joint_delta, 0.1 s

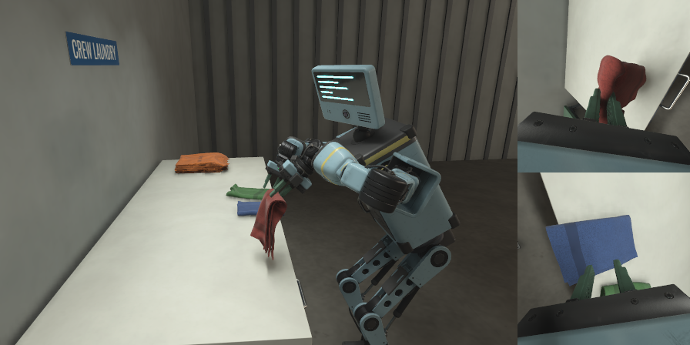R joints 96 64 -61 132 65 -83 -29, 486 -260 911, 46 11 -88, 89 0 46, 36. L joints 145 59 -93 134 68 -82 -13, 505 231 1054, 71 0 -71, -71 1 -71, 13. Torso joints 358. Base. Camera 617 1357 1489, -5 -95 -29, -100 6 -2

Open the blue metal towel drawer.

R500500500501500499501500 L500501500502499500498495 B487515500
